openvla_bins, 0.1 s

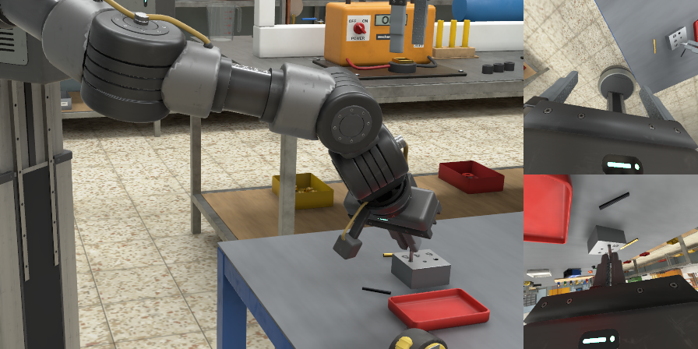R 202 91 1108, 37 52 77, -84 -17 52, 5. L 238 -217 1319, -2 96 29, -45 25 -86, 110. Camera 467, 2 -96 -29

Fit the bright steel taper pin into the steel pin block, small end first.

128 131 129 128 128 128 0 128 128 128 128 128 128 255
